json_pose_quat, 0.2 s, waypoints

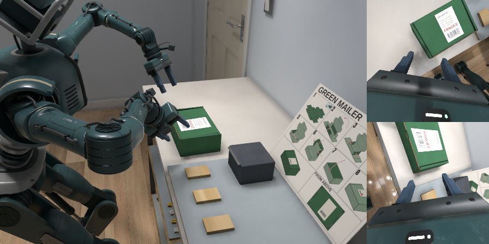R 440 -103 917, 58 41 -71, 79 -8 60, 70. L 465 186 951, 36 -31 -88, -66 -75 -1, 70. Base. Camera 267 -1030 1479, 18 85 -49, 98 -21 0
{"right": {"position": [0.440, -0.103, 0.917], "rotation": [0.078, 0.633, 0.672, 0.375], "gripper": 0.070}, "left": {"position": [0.465, 0.186, 0.951], "rotation": [0.082, 0.908, -0.342, 0.228], "gripper": 0.070}, "base": [0.000, 0.000, 0.000]}

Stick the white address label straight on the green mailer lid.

{"done": true}
